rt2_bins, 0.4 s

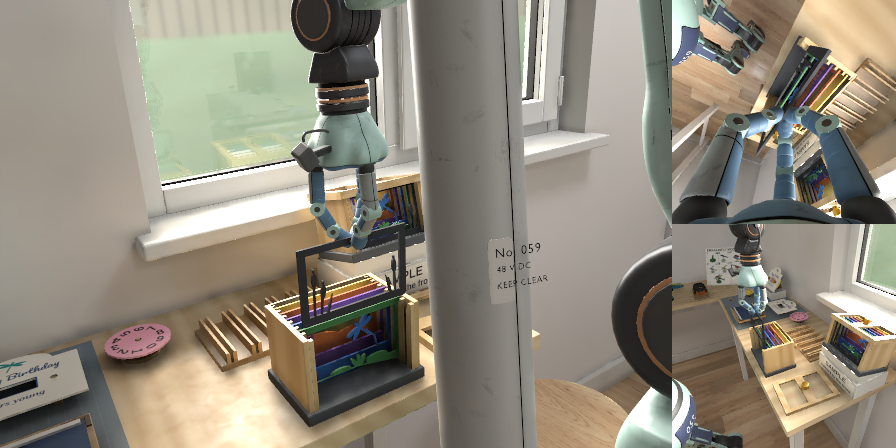R 288 190 227, -4 -1 -100, 95 31 -4, 0, tips 0 -9 146, 6 5 146, -5 5 146. Base. Camera -315 333 461, 92 -19 -33, -22 -97 -6

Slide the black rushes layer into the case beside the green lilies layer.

0 128 127 122 128 128 125 245 128 128 128 128 128 128 128 128 128 128 128 128
